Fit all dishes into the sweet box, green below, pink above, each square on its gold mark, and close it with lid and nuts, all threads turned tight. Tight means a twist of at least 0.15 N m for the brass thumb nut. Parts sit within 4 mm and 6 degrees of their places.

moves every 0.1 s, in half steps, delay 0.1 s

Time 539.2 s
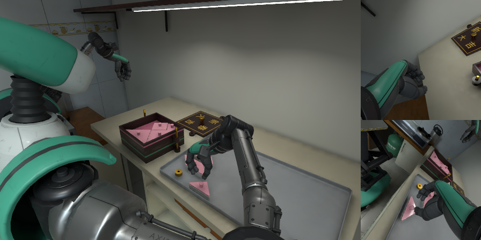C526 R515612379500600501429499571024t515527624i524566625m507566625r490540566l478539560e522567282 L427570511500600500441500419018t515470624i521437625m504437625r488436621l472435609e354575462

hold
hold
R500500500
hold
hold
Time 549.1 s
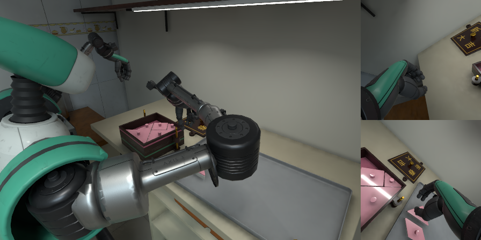C526 R507597429499600501561500579024t515527624i523566625m506566625r490541565l479540559e526555330 L427570511500600500440500420018t515470624i521437625m504437625r488436621l472435609e354575462

R558566464500492500500
R535556477
R516538491
R503522498
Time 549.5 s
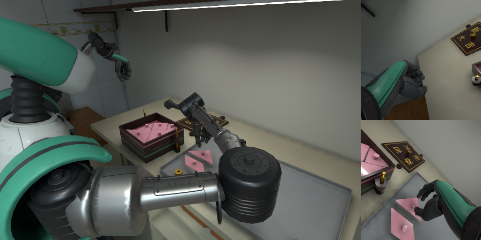C526 R520610421499600500555500583024t515527624i523566625m506566625r490540566l478539560e529563317 L427570511500600500440500420018t515470624i521437625m504437625r488436621l472435609e354575462

hold
hold
hold
R500500500
hold
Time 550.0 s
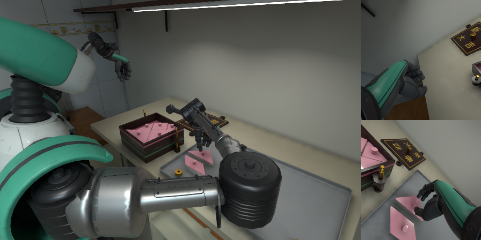C526 R521613420500600500556500583024t515527624i523566625m506566625r490540566l478539560e529564316 L427570511500600500440500420018t515470624i521437625m504437625r488436621l472435609e354575462

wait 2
R499504498
R499512498499500498500
R499526498
R500532500t500501500i500499500m500498500
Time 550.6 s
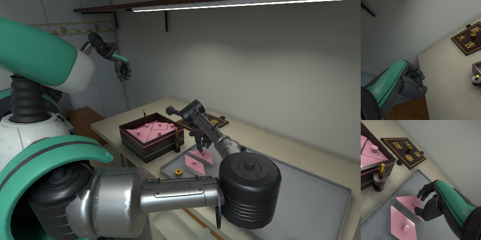C526 R521615420500600500556500583024t515527624i523566625m506566625r490540566l478539560e529564316 L427570511500600500440500420018t515470624i521437625m504437625r488436621l472435609e354575462

R500530500t500503500i500497500m500496500
R500518500i500497500m500496500
Rt500503500i500496500m500496500
R499502498t500503500i500496500m500496500
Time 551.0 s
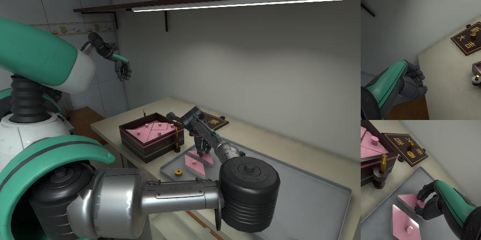C526 R521620420500600500556500583017t515530624i523563625m506561625r490540566l478539560e529567317 L427570511500600500440500420018t515470624i521437625m504437625r488436621l472435609e354575462

Ri500496500m500496500e500492500
R500500500t500503500i500496500m500495500
Ri500496500m500495500
Rt500503500i500496500m500495500
